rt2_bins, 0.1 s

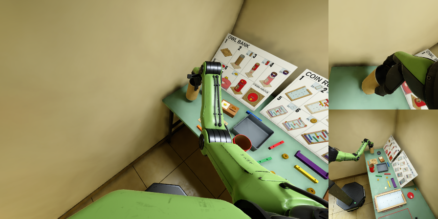R 691 -114 159, 5 1 -100, 99 10 5, 63, tips 15 9 124, 24 86 125, 6 86 125, -10 40 60. Base. Camera 122 6 722, 56 5 -83, 9 -100 0

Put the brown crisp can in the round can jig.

0 123 126 135 128 124 127 127 128 128 128 128 128 128 128 128 128 128 129 127 128 128 128
